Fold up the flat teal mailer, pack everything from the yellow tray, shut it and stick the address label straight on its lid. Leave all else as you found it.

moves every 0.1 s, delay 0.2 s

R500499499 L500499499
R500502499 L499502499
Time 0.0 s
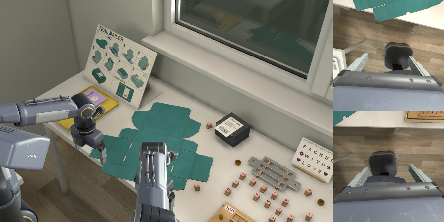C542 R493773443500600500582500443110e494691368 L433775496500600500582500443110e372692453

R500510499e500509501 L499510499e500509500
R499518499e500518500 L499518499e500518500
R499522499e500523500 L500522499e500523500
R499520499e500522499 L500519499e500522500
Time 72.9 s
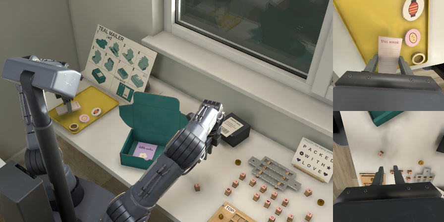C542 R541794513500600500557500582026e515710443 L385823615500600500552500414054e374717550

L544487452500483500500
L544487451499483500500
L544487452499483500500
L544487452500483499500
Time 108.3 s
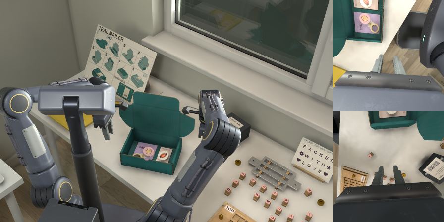C542 R541794529500600500524500597026e541710454 L445786534509599494475497403028e383705489

R484485520500501503500 L506490554
R476476532500501505500 L507490559
R471471541499501506500 L507490559
R477474546499501506500 L508493555
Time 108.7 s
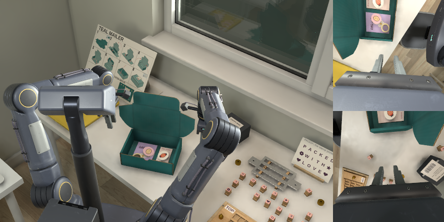C542 R536790535497600500525501597026e541712460 L447783552509599494475496403028e389711503

R486482547500501504500 L509495550
R497492539 L509498538
R503498527 L506499524
R504499512 L503499511
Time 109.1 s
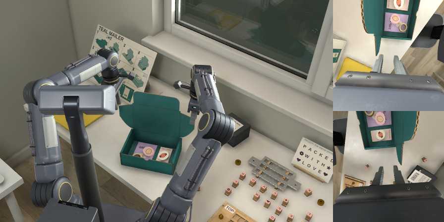C542 R528781554490599499526504597026e539719478 L451781575509599493475496403028e399720518

R501499503
hold
hold
R499508500500500501497 L501508499500500500495
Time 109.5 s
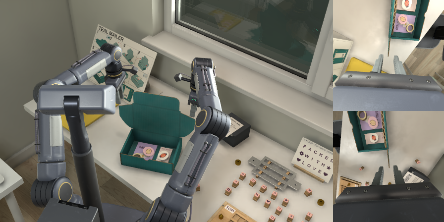C542 R529781559490599499526503597026e538721481 L452781580509599494475497403028e401722519

R498516500500500501489 L502516498500500500487
R498521500501499500500 L502522497
R497523499501499500491 L501523497501500499487
R498519499500500500500 L501519498
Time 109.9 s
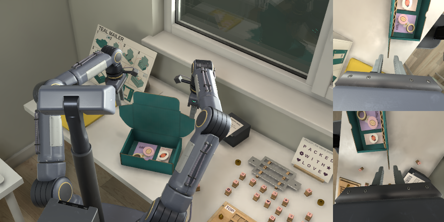C542 R529785560489599499526503597015e539722481 L453785579509599494475496403016e400723520

R499514499500500500490 L501514498500500500490
R499508499 L500508498
hold
hold
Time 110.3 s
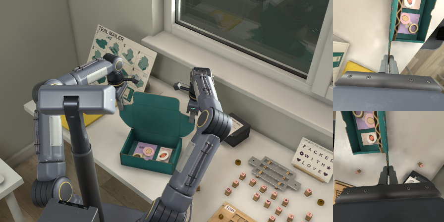C542 R528792559489599500525503597002e540723482 L453792579510599495475497403002e400723521

R499504499500503500500 L500505499500498500500
R497504494500514499500 L499505494500487501500
R495504489500525499500 L499504488500475501500
R492504486500532499500 L500505483501467501500
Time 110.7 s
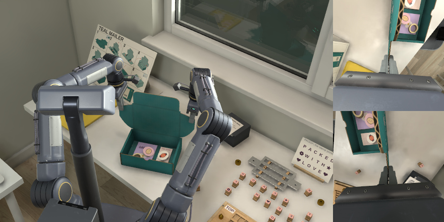C542 R528792559489599501529503596002e540722481 L453792579510599495478498403002e399722520

R490504485501535499500 L501505482501465500500
R488505486501536499500 L503505482501465500500
R486505487501536500500 L505505482501464500500
R485505488501535500500 L507505482501464500500
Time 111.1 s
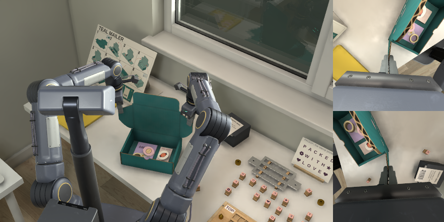C542 R525792554492599508569500572002e536715473 L453792573511599502524500403002e398715512

R484505489501536500500 L508505483501464499500
R483506490502535501500 L510506483502465498500
R482506491503535501500 L510506484503465498500
R482507491505535501500 L511507484504465496500
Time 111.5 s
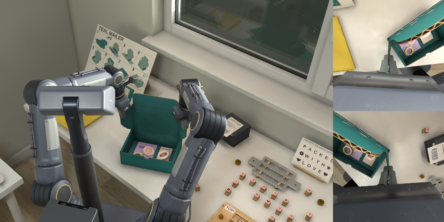C542 R519793549499599516597498523002e531710467 L457793565509599513574502432002e400710504

R483508492507533502500 L511508486505467495500
R485512489513526501500 L507512484511473493500
R488516485519517498500 L502516482517482492500
R492518484520509497500 L498518483519491493500
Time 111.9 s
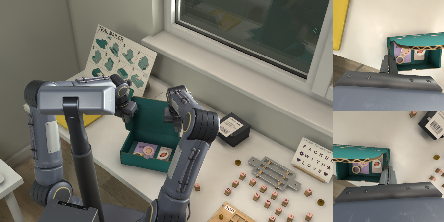C542 R513794547506597526598499480002e525705461 L461794560507597525595501469002e403705496

R495516487516503497500 L497516487516497495500
R498514489514500496500 L497514490515499496500
R498513490513500496500 L497513490514500497500
R498512491511501497500 L497511491512500497500
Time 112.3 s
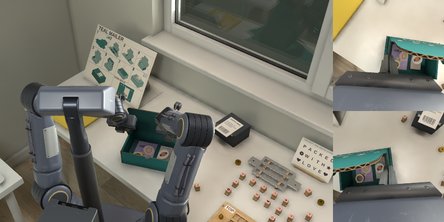C542 R510800541514585551595502470002e520701453 L460801554513585551598498479002e406701486

R498511492510501497500 L497510492510499497500
R498509493509500498500 L498508493509499497500
R498505496 L500505496
hold
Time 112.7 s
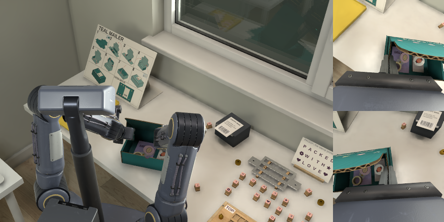C542 R509805538518574565596502471002e515701454 L459805551517574565598497479002e414700481

L500500500500500500500
R499501499500500500500
hold
hold
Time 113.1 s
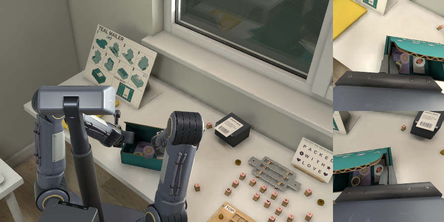C542 R509806538518572567596503471002e515701455 L459806550517572567598497479002e415701481

R500499499500500500500
hold
hold
hold
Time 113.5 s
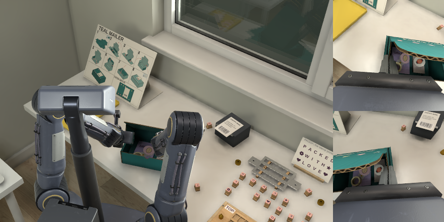C542 R509806538518572567596503471002e515701455 L460806551517572567598497478002e415701481

R499499499500500500514
hold
hold
hold
hold
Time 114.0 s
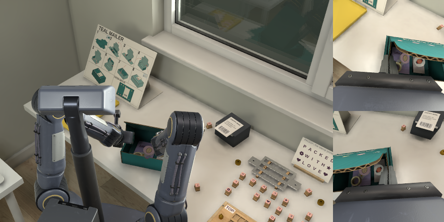C542 R509806537518572567596503471012e515701455 L460806551517572567598497479002e414701481

hold
R500498499
R499491493500499499500
R498483486500497498500
R498480484500492497500
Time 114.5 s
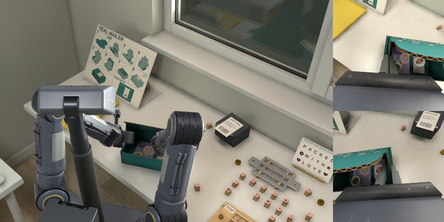C542 R509805537518572567596503471016e516700452 L460806551517572567598497478002e414701481

R500481487500485497500
R503485496502473495500
R507491502503463494503
R507495502502463494500
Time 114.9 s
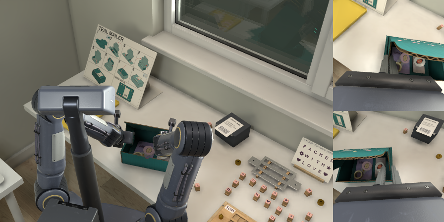C542 R508797532510571570599499488016e524700438 L460806551517572567598497478002e415701481

R506495501502468495500
R505495501503470495504e508502502
R506495501503465494500e506502511
R508495500503459494500
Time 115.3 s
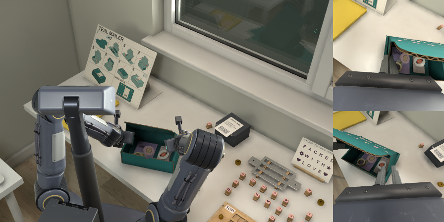C542 R511795533479569570592490538018e528701435 L460806550517572567598497479002e415701481

R509495499503456494500
R510494498504456494504
R508493498508458497500
R505491498512460503504
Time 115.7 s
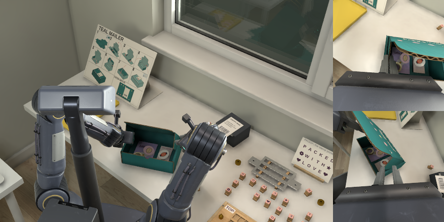C542 R516793534448569551553480582024e530703447 L460806550517572567598497479002e415701481

R499488499519470514500
R493484500526479526505
R491481501529485533500
R491481501528488533495
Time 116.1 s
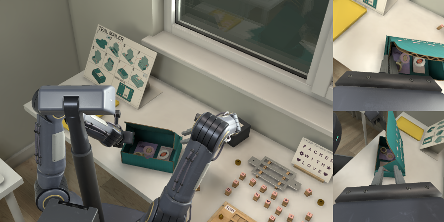C542 R517788533417546531511458590033e538710462 L460806550517572567598497479002e415701481

R484485502521491526500
R476490504514495517491
R472494505506497508500
R475497505502499503500
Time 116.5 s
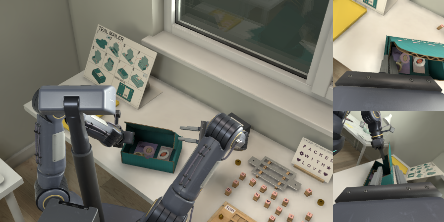C542 R512783534404505527518438576033e547721472 L460806551517572567598497479002e415701481

R485499503
hold
R498500500
hold
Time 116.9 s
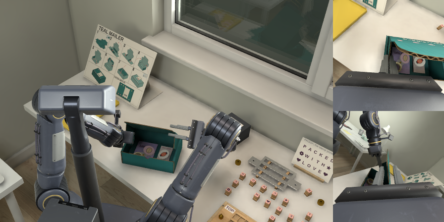C542 R504782536403500526520436574024e546721474 L460806551517572567598497479002e415701481

hold
hold
R500499499500500500476
R501499500500499500500
hold
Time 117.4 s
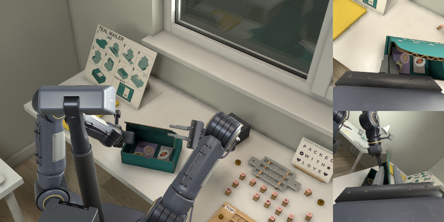C542 R504782536403500526520436574024e546721474 L460806551517572567598497479002e415701481

L499500499500500500514
hold
hold
hold
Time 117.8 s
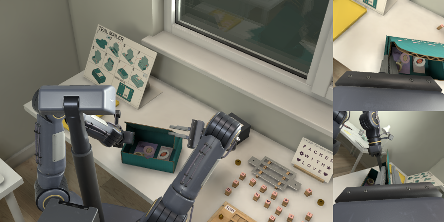C542 R505782537403500525519436575002e546722475 L460806551517572567598497478002e415701481

R499499499
hold
L499497498
L497489493501501500500
L494481487501502502500
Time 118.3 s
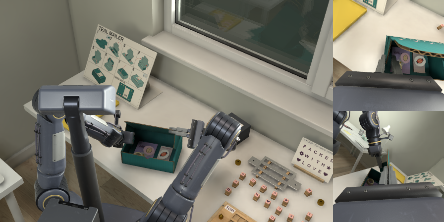C542 R505782537403500525519436575002e546722474 L460806550517572567598497479016e414700481

L490478487499503502500
L486480492497502503504
L481482504492500503500
L478484515488498504512e469503505
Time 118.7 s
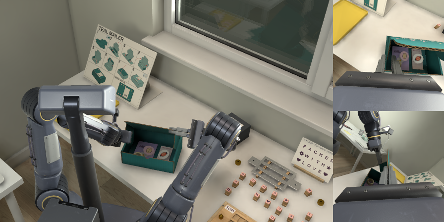C542 R505782536403500525519436575002e546722474 L456798546517573566597500475016e402699475

L483484523483495504500e483505516
L495483526479493504500e503505525
R499500499503500499500 L504482526477494504509e517506531
R499504496513500496500 L506483522478501506500e520509532
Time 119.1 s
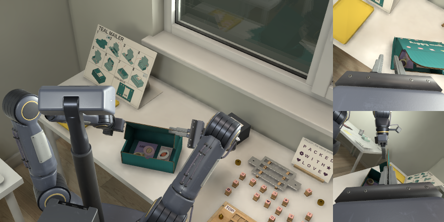C542 R505782536403500525519436575002e546722474 L449792553510585551598500481028e395700480

R498507493524500493500 L506484516480513507514
R498510492530500492500 L505489503487532508500
R498512492533500491500 L503493494492547508514
R497512492534500491500 L501495488495555507500
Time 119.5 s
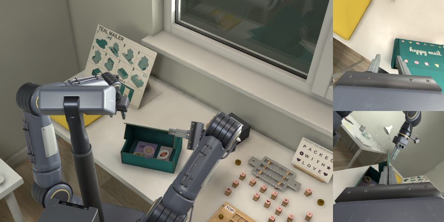C542 R504784535403500525515420558002e547722474 L452785562505597523596502472051e401704492

R498512494533500491500 L501495488496555507514
R498513495533501491500 L501495488496555507500
R498514495533501491500 L502496488495554507512
R499514496533500491500 L505497488495551507500
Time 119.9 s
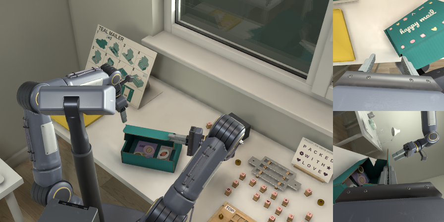C542 R503789532403500525504401514002e550725474 L453783558507599510547506412078e398706496

R499515497533500491500 L513499487496544506506
R499515497533500491500 L530503484498528504500
R499516497533500491500 L545507482499512502505
R500516499533500491500 L551512483
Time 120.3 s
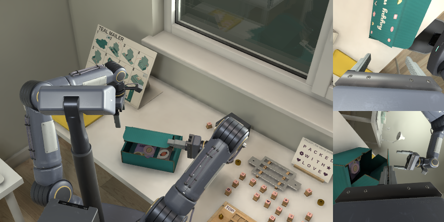C542 R503797531403500525490408462002e554730475 L460783552500600500477500403096e402708501

R500516500532500492500 L545518485
R500515500531500492500 L531528489
R500512499526500493500 L515535495
R499507499515500496500 L504539499
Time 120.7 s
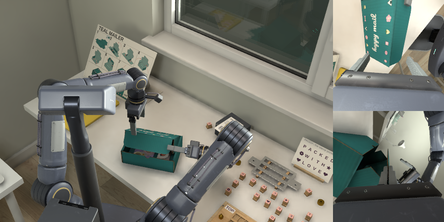C542 R503803531403500525481436426002e558735477 L478791546499600500475500403101e414711505

L500536500500500499492
L499528501
L499519502
L500508501
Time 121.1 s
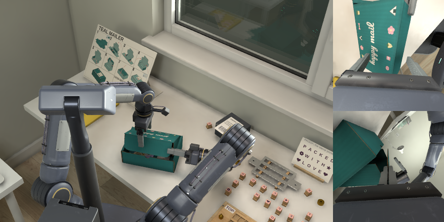C542 R503805530403500525479447418002e559737477 L480805546500600500475499403101e418715510

hold
hold
hold
hold
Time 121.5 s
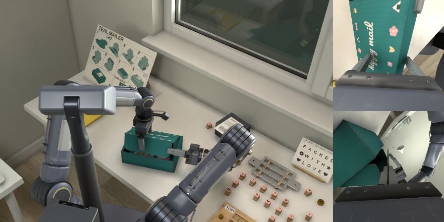C542 R503806530403500525479446418002e559737477 L480808546500600500475500403093e418716510

hold
hold
L498500499
R498498499
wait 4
R499498498501500500510
R499498498501500500508
hold
hold
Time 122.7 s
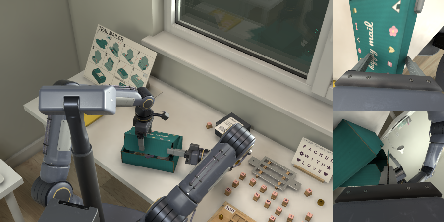C542 R503805530403500525479446418002e559737477 L480808546500600500475500403093e418716510

hold
hold
R500500499
R508499497
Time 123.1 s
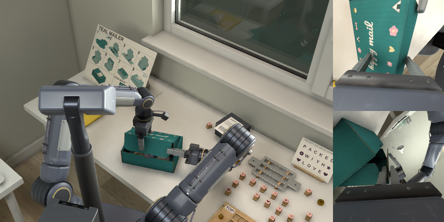C542 R503805530403500525479447418010e559737477 L480808546500600500475500403094e418716510

R517499494
R524497492500500500505
R528495492500501500500 L499500500501500500492
R533491494497507504500 L499501502
